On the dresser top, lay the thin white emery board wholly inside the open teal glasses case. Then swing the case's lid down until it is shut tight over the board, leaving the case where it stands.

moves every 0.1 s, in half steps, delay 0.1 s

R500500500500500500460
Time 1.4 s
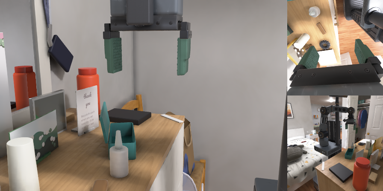C512 R502512360500600501596500473094e586459359

R503500513500498500460
R509502533500492500460
R514506561500486500500
R519508586500482500500
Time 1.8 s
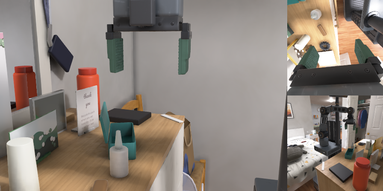C512 R503513365500600501597500476090e586458360

R522508602500478500460
R524508609500476500463
R526510610502476501500
R526510610502476501500
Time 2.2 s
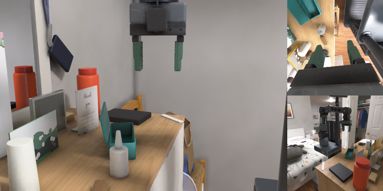C512 R508515386500600500600500492054e588458362

R526510610501476498500
R524510611501476498500
R524512611502476501500
R524510611502476501500
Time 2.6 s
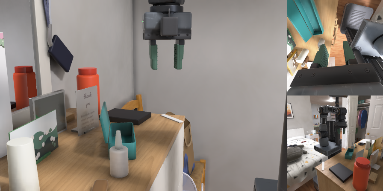C512 R513517410500600500599500510040e586459367

R526510613503476500500
R524510611501476498500
R526512610501476498500
R526516610502476501500
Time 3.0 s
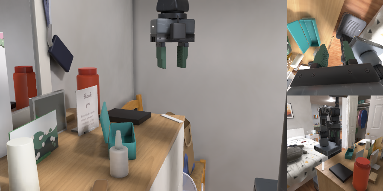C512 R518519433500600499596500527040e581461376

R524526609502476501500
R522538604503476500500
R522550596501476498500
R521558588501476498500
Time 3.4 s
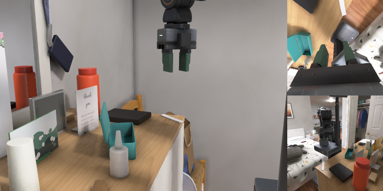C512 R523525455500600500590500544040e576467388

R515554572502480501500
R511542553502486501500
R507524529501492498500
R503510513
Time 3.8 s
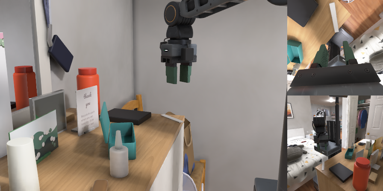C512 R526535469500600499583500555040e573474399

hold
R500500500502500501500
hold
hold
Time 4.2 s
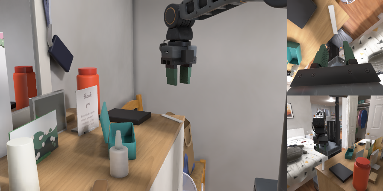C512 R526535470500600500583500556040e572475400

R497510503
R492526509
R487548518500502500500
R484568526
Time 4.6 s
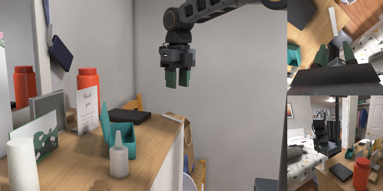C512 R525539471500600500583500556040e572476401

R484582526500502500500
R488584521
R494574511
R497558503
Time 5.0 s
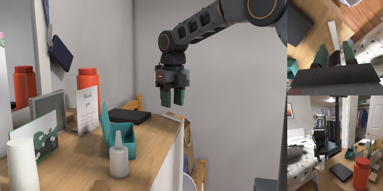C512 R522556476500600500584500555040e567484408

R500540500
R501528498
R501518498
R500508500
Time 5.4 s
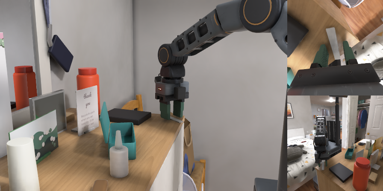C512 R522564476500600500584500555040e566486410

hold
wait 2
R501500498
R501502498500500500460
hold
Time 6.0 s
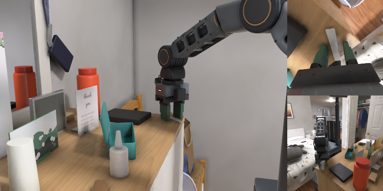C512 R522565476500600500584500555040e566487410

hold
hold
hold
hold
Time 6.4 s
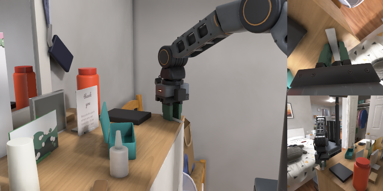C512 R522565476500600500584500555018e566487410

hold
hold
R500496500
R500480500
R497458497
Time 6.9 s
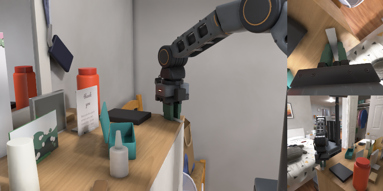C512 R522564476500600500584500555017e566487410

R490438481499504502500
R481430461496510505500
R467442433496516507500
R457460414495520509500
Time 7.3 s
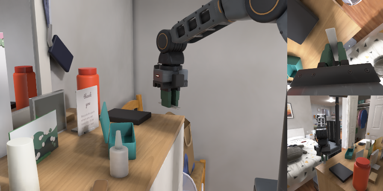C512 R519552470498600499586502551017e567482406

R450470404494522511500
R451472402495522512500
R453472403495522512500
R451472402493522512500
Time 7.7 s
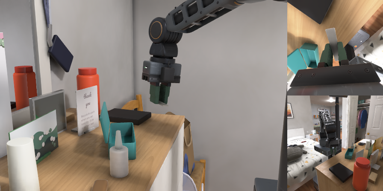C512 R509545450490599498593511536017e569473394

R450474404493522512500
R452476405495522512500
R452480405495522512500
R456484412497520510500
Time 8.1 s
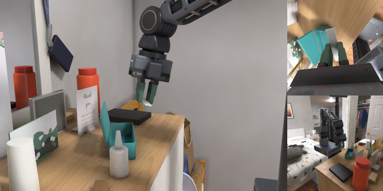C512 R499540429480598497596520520017e571467383

R464490431498516509500
R474494453499510507500
R488498477
R496498492499502502500
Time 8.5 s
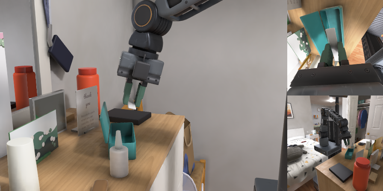C512 R492538416475597498596526510017e573464376

hold
hold
R497518500
R492536501
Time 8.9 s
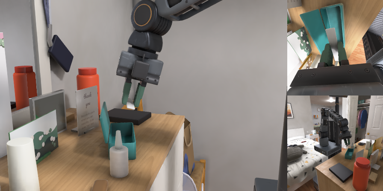C512 R492538416474597497596526509017e573464375

R486552498500502500500
R483562496
R483564496
R484560497
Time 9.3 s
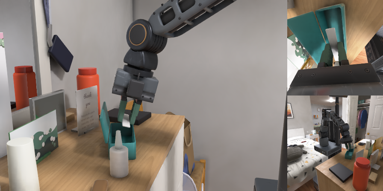C512 R489550415474597497596526508017e568466378

R488550498
R490540499
R493530499
R496524499
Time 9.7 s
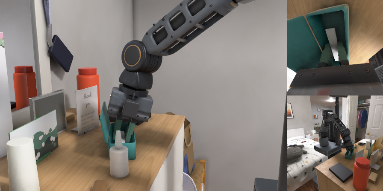C512 R486560415474597497596526509017e563470380

R497512500
R500504500500500500510
R500500500500502500504
hold
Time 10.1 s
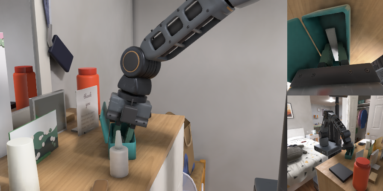C512 R485562415474597497596526508017e561471381

hold
hold
hold
hold
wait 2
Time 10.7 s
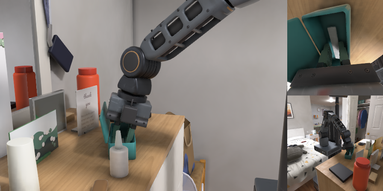C512 R485562415474597498596526508021e561471381

R504484501
R510464501
R514442502
R514428502500498500519
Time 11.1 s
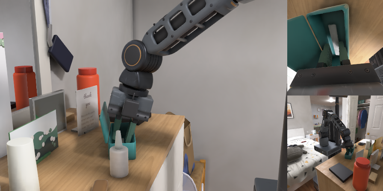C512 R487557415474597498596526508021e563470380

R509410502
R496406502
R462430499
R434470497
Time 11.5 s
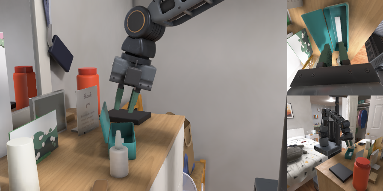C512 R487539415474597498596526508023e570466377

R442512498
R470532498
R498528499
R510518501
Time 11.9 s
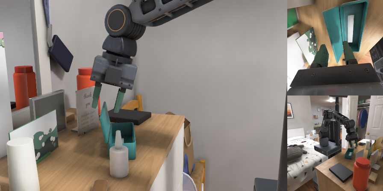C512 R477541415475597498596526508040e562470379

R514508502
R517504501
R517502501
R517502501
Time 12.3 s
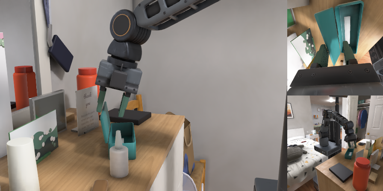C512 R481543415474597498596526508040e564469378

R517502501
R517502501
R517502501
R517504501
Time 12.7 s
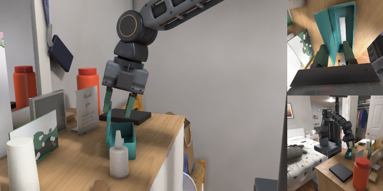C512 R484543415474597498596526509040e566468378

R517506501
R517508501
R517508501
R517508501
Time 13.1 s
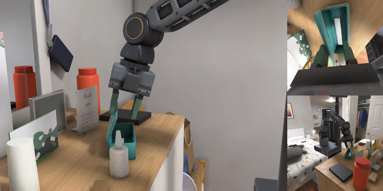C512 R488545415474597497596526508040e568467377

R519512503
R519516503
R517520501
R518522500
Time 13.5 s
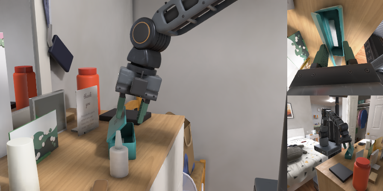C512 R491548416474597497596526509040e570466377

R517524501
R514526502
R510526501
R506522499
